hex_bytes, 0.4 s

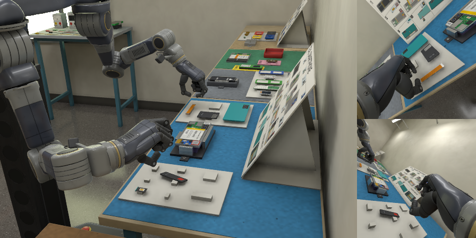R -46 407 760, 60 64 48, 50 -77 40, 18, tips 17 24 107, 17 70 108, 6 44 74, -10 40 66, -22 39 59. L 38 480 1279, 1 100 3, -93 0 37, 8, tips 18 -31 106, 18 -63 107, 6 -43 74, -10 -40 66, -22 -39 59. Base. Camera 528, -2 40 91, 100 4 0

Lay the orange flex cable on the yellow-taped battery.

800800800800800800CF780080080080080080080080080080080080080080080076E82F8E57FB85872BEAB800800800800800800800800800800800800800800800800800800
